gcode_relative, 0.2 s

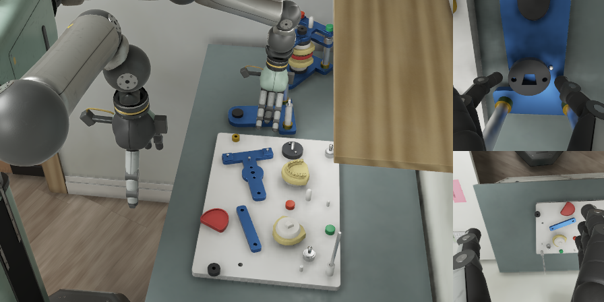R 351 -134 379, 0 0 -100, 0 100 0, 126, tips 0 -75 145, 23 74 147, 0 74 147, -23 74 147. L 581 455 42, -10 -10 -99, 2 99 -11, 69, tips 0 45 145, 23 -103 129, 0 -42 146, -23 -101 131. Base. Camera 585 -939 1223, -6 72 -70, 100 9 0

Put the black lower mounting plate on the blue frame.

T2 G91 G1 X-0.4 Y0.6 Z-0.9 A0.8 B0.1 C-0.3 S60.2
T2 M100 (thumb) 0.0 -1.4 0.0
T2 M100 (middle) 0.0 1.6 0.0
